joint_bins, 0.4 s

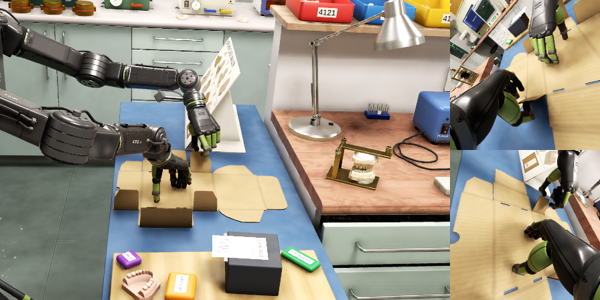R joints 78 29 -104 85 77 -33 5, 523 -32 17, 0 0 -100, 55 83 0, 78, tips 14 3 125, 21 97 125, 4 95 124, -13 98 122, -28 98 105. L joints 60 19 -46 47 84 -66 -64, 629 116 49, 8 -10 -99, -30 95 -12, 15, tips 19 -27 103, 17 -70 108, 6 -43 74, -10 -40 66, -22 -39 60. Torso joints 439. Base. Camera 457 -1359 778, 15 89 -43, 99 -13 8

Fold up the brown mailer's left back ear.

128 127 128 128 128 128 128 224 128 128 128 128 128 128 128 128 128 128 128 128 128 128 128 119 125 118 160 101 153 154 36 127 129 130 128 128 128 128 128 128 128 128 128 128 128 128 128 128 128 128
